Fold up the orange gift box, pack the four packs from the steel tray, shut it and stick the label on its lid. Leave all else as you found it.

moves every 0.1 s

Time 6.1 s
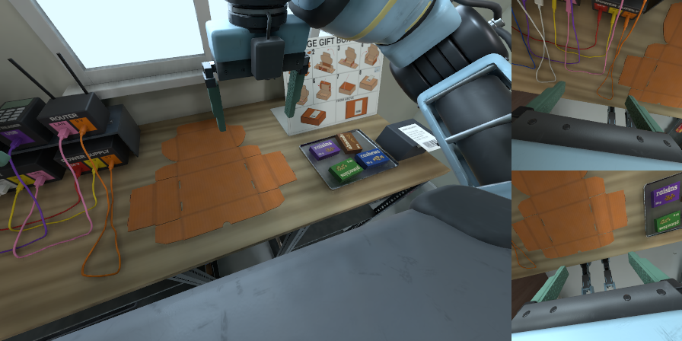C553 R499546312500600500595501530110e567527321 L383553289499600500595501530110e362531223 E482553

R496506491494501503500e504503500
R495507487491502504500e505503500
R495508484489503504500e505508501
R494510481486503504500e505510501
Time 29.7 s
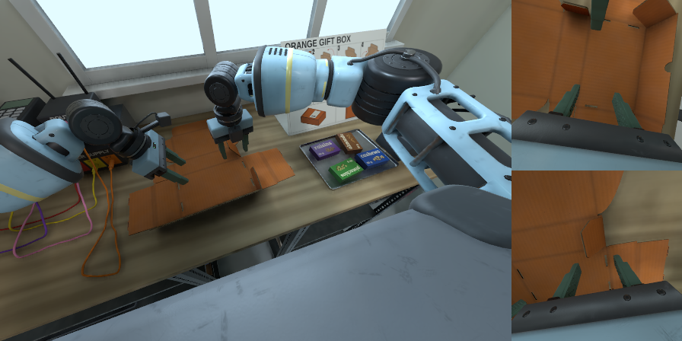C553 R483600344501600502590498544061e557537322 L447599322540591514533500406060e378557252 E482553

R499505481502459508500 L497478446494500505500
R498506484502457509500 L500492436491501507500e484487480
R498507485502457509500 L501501432489501508500e487490482
R498506484502457509500 L501503431489500509500e489492484
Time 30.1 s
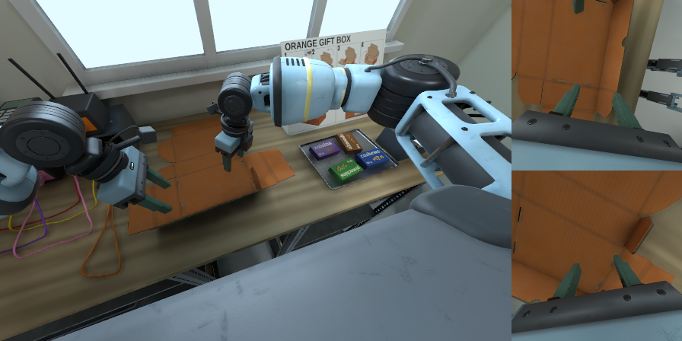C553 R482603335486599501540504591061e565540322 L446591294531595504533493406060e371551243 E482553

R498506483503458508500 L501504430488500510500e492494488
R498506484503459508500 L501504435489501509500e495495491
R498508485502462508500 L501502459493501506500
R498511487501469506500 L501501485
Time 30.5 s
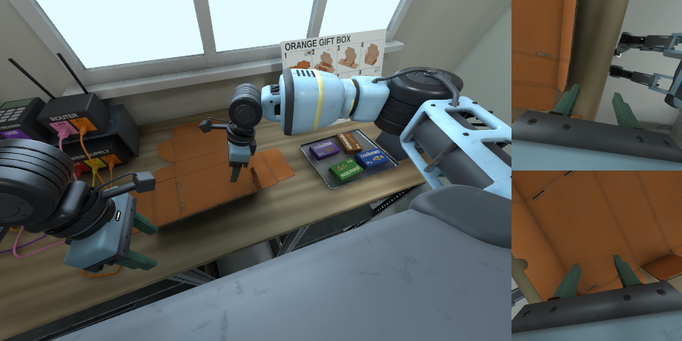C553 R481605329477597495487502599061e570545322 L446592270519598492534486407060e368549239 E482553

R497513492501481504500 L500501498
R496513496501491502500
R497513497
R497512498
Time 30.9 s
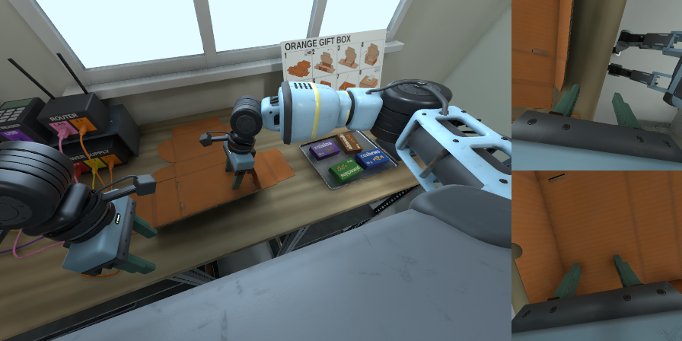C553 R480611325475596490463500593061e570549321 L446592269518598491534485407060e368549239 E482553

R498509499
hold
hold
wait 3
L499500502
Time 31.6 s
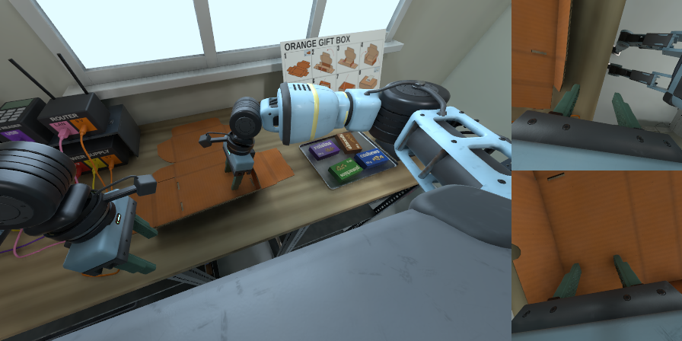C553 R479611326475596491463499593060e569549322 L446592269518598491534485407060e368549239 E482553

hold
hold
hold
L498511505503499501500
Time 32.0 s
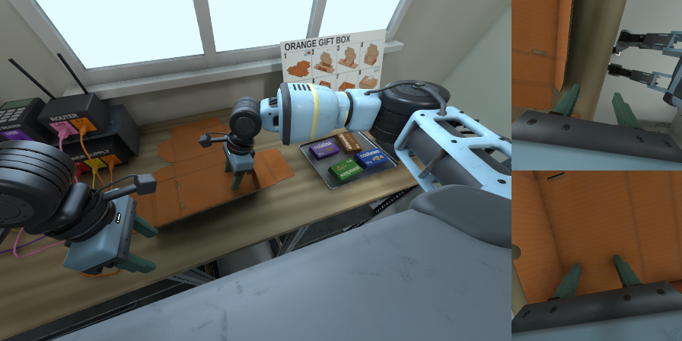C553 R479611326475596491463499593060e569549322 L446592270518598491534485407060e368549239 E482553

L497522510506498502500
L496526512507498503500
L495524513507498503500
L492516518505498502500
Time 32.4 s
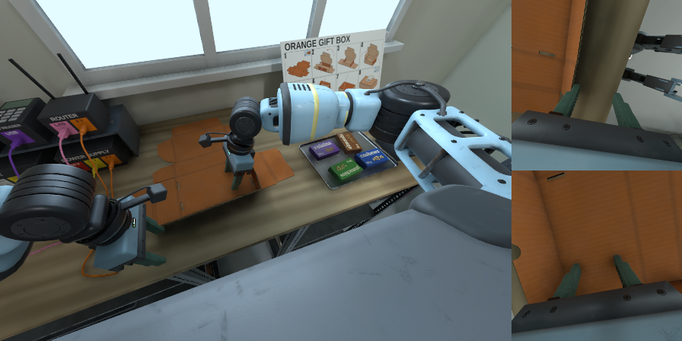C553 R479611326475596491463499593060e569549322 L444603274515599501537496407060e368554239 E482553

L490507524
L492502527
L497501526
L505501525
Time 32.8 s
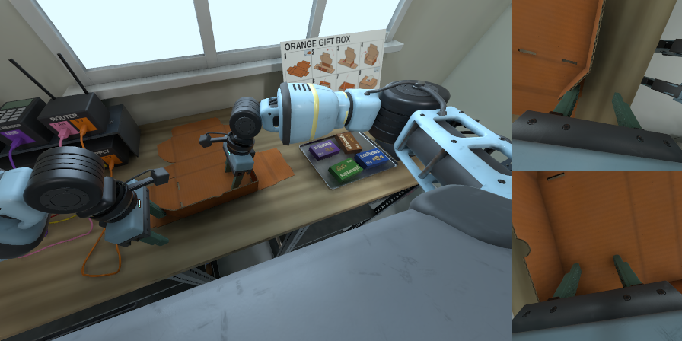C553 R480611326475596491463499593060e569549322 L442603285514599502538497408060e370555241 E482553

L513501524
L520501521e516499525
L524501516
L526500511
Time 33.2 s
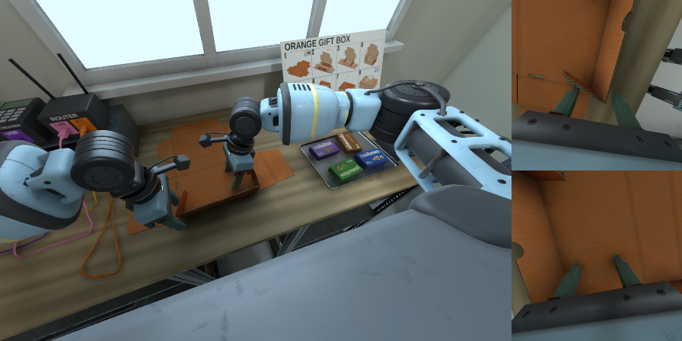C553 R479611326475596491463499593060e569549322 L451604293514599502538497408060e377555251 E482553

L525500507
L516500504
hold
L500501500
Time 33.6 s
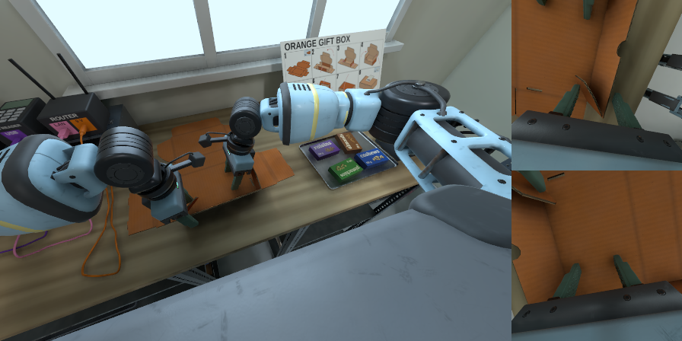C553 R479611325475596491463499593060e569549322 L457603294514599502538497408060e382556257 E482553

hold
hold
hold
L499500501500500500460
